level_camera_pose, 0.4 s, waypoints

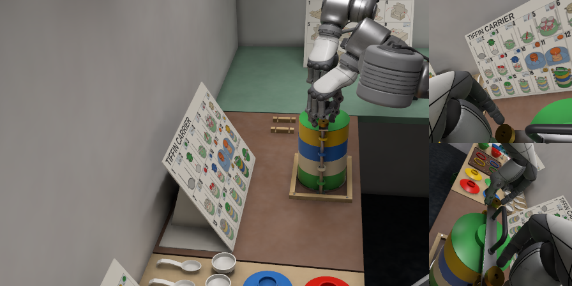R 260 705 1375, 0 100 0, -53 0 -85, 18, tips 15 26 134, 16 75 136, 7 47 80, -11 43 71. L 229 705 1212, 0 100 0, 93 0 38, 18, tips 15 -27 134, 16 -75 136, 7 -47 79, -11 -43 71. Base. Camera 950, -4 53 85, 100 7 0
R565676594500600500447500415018t500500500i500500500m500500500r500500500 L557676553500600500593500538018t500500500i500500500m500500500r500500500 B500500500

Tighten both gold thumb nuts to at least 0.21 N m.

R565677594500600500447500415019 L557676553500600500593500537018t499500500i500501500
